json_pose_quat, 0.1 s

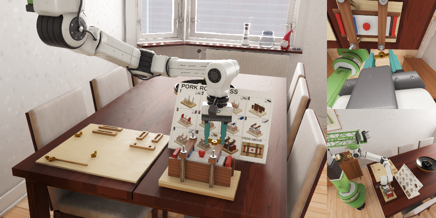R 637 -344 208, 0 0 -100, 49 -87 0, 41. Base. Camera -344 -820 694, 77 54 -33, 58 -82 2
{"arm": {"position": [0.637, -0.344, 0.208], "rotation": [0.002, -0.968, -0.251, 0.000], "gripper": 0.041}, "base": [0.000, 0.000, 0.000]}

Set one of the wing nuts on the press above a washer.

{"arm": {"position": [0.637, -0.344, 0.201], "rotation": [0.000, -0.968, -0.250, 0.000], "gripper": 0.031}}
